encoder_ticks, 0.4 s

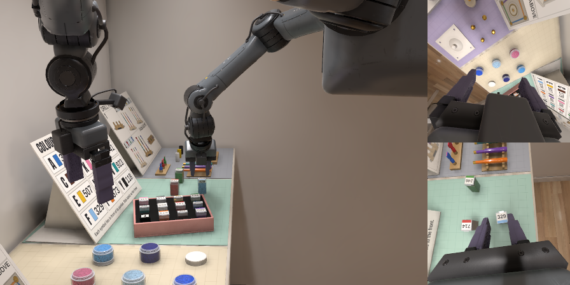R joints 79 47 -124 75 -53 -31 9, 525 -513 85, 22 -51 -83, -91 -40 1, 38. L joints 105 40 -118 107 -58 7 -141, 483 166 265, 5 -19 -98, 88 -46 14, 94. Torso joints 627. Base. Camera 18 846 533, 31 -92 -24, -95 -32 -1
2952,2580,638,2903,1440,1698,2151,38,3240,2499,703,3268,1392,2127,440,94,627,0,0,2048

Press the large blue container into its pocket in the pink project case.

2944,2591,636,2871,1473,1724,2116,38,3240,2499,703,3268,1392,2127,440,94,627,0,0,2048
